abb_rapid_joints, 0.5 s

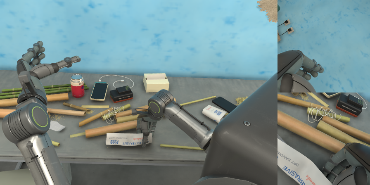R joints 15 8 91 1 -84 38, 603 -287 824, -18 24 -95, 82 -50 -28, 35, tips 18 29 148, 25 82 149, 5 82 148, -15 84 145, -33 85 130. L joints 26 -5 109 43 -46 63, 702 3 1292, 24 -96 15, -97 -24 0, 114, tips 18 13 147, 25 -124 148, 5 -124 149, -15 -125 145, -33 -123 122. Torso joints 893. Camera 75 338 1641, 55 -61 -57, -71 -70 5
T_ROB_R: MoveAbsJ [14.7,7.9,90.7,0.7,-84.5,38.3], vmax, fine, tool0;
T_ROB_R: g_MoveTo 34.9;
T_ROB_R: Set_thumb [17.6,29.3,148.1];
T_ROB_R: Set_index [24.8,82.4,148.9];
T_ROB_R: Set_middle [4.8,81.5,148.2];
T_ROB_R: Set_ring [-14.8,84.1,144.5];
T_ROB_R: Set_little [-33.1,84.5,130.4];
T_ROB_L: MoveAbsJ [26.0,-4.8,109.2,42.6,-46.3,63.3], vmax, fine, tool0;
T_ROB_L: g_MoveTo 114.2;
T_ROB_L: Set_thumb [17.9,12.6,147.0];
T_ROB_L: Set_index [25.1,-124.1,148.4];
T_ROB_L: Set_middle [4.7,-124.5,149.1];
T_ROB_L: Set_ring [-14.9,-125.3,144.7];
T_ROB_L: Set_little [-33.4,-123.0,122.4];
Set_torso [892.9];

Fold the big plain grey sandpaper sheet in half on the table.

T_ROB_R: MoveAbsJ [17.6,10.4,86.0,7.6,-88.2,38.7], vmax, fine, tool0;
T_ROB_R: g_MoveTo 43.9;
T_ROB_R: Set_thumb [17.6,28.4,148.1];
T_ROB_R: Set_index [25.7,88.9,150.7];
T_ROB_R: Set_middle [4.8,91.5,152.2];
T_ROB_R: Set_ring [-14.8,86.2,145.4];
T_ROB_R: Set_little [-33.1,85.3,129.4];
T_ROB_L: MoveAbsJ [26.2,-4.8,109.0,42.6,-46.2,63.4], vmax, fine, tool0;
